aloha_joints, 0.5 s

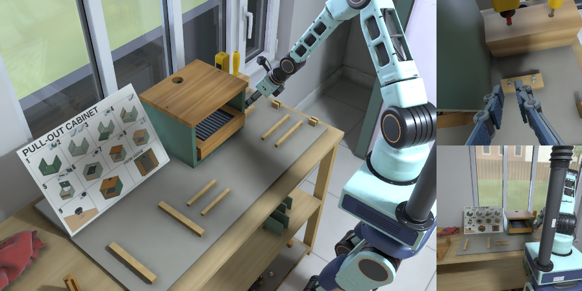R joints 34 46 18 110 -25 -6 -4, 622 -138 99, 56 4 -83, 10 -99 2, 22. Torso joints 422. Base. Camera -153 956 1119, 47 -56 -68, -76 -64 0
[0.588, 0.803, 0.321, 1.916, -0.445, -0.096, -0.077, 0.16, 0.422, 0.000, 0.000, 0.000]

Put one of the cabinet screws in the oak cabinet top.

[0.642, 0.838, 0.381, 1.882, -0.465, -0.063, -0.077, 0.16, 0.422, 0.000, 0.000, 0.000]
